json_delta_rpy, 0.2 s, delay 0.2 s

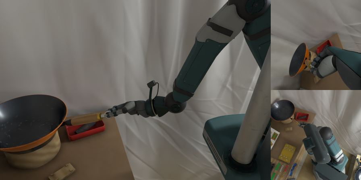R 170 540 1004, -34 94 -8, 82 25 -51, 7, tips 15 36 123, 23 56 124, 6 59 124. Base. Camera -425 505 1468, 85 -8 -52, -9 -100 1

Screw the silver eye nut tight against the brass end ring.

{"arm": {"position": {"x": -1.3, "y": 0.8, "z": -0.4}, "rotation": {"roll": 3.0, "pitch": 20.7, "yaw": -6.3}, "grip": 0.00, "thumb": {"thumb_x": -0.2, "thumb_y": -1.6, "thumb_z": 0.4}}}
